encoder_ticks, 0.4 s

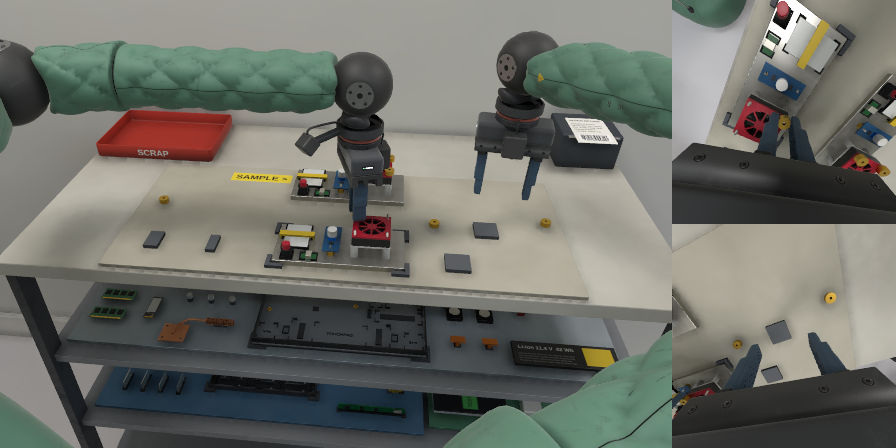R joints 114 53 -115 98 -77 82 -140, 811 -361 94, 0 0 -100, 1 -100 0, 66. L joints 95 16 -90 97 95 -90 -164, 722 -138 74, 0 0 -100, 91 42 0, 16. Torso joints 484. Camera -11 -280 569, 79 19 -58, 24 -97 1
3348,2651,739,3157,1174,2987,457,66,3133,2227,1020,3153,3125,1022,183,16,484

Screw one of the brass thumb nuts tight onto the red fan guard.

3348,2650,739,3157,1174,2987,457,66,3133,2226,1021,3151,3126,1020,183,31,484
